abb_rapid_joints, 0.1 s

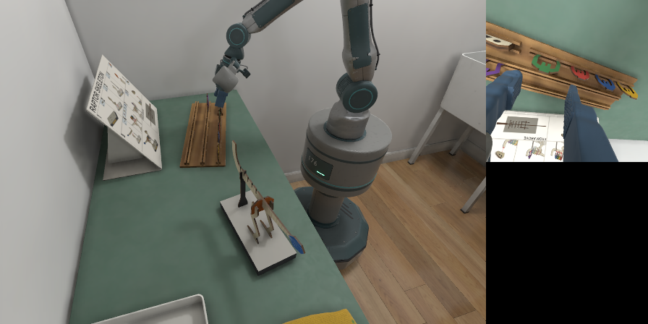R joints 36 11 116 14 36 -18, 470 -275 130, 33 -6 -94, 45 89 10, 65. Torso joints 41. Camera 923 532 649, -43 -61 -66, -82 57 0
MoveAbsJ [35.9,11.1,115.6,13.8,36.4,-17.7], vmax, fine, tool0;
g_MoveTo 65.4;
Set_torso [40.5];

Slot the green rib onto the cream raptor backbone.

MoveAbsJ [36.7,12.7,116.8,12.3,33.2,-13.8], vmax, fine, tool0;
